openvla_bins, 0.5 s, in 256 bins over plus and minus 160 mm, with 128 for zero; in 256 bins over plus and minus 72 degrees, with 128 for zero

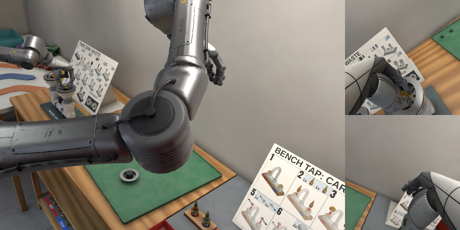R 61 -90 843, -5 86 51, 88 -20 42, 104, tips 9 -10 133, 25 112 135, 7 113 135, -11 113 131. L -495 -131 1445, -6 86 51, -75 30 -59, 9, tips 16 -37 134, 26 -60 135, 6 -64 135, -11 -43 66. Base. Camera 843, 5 -86 -51

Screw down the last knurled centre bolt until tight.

128 128 128 128 128 128 255 128 128 128 128 128 128 128 128 128 128 128 128 127 128 129 124 194 168 0 128 124 126 128 131 127 128 130 127 128 127 124 128 128 128
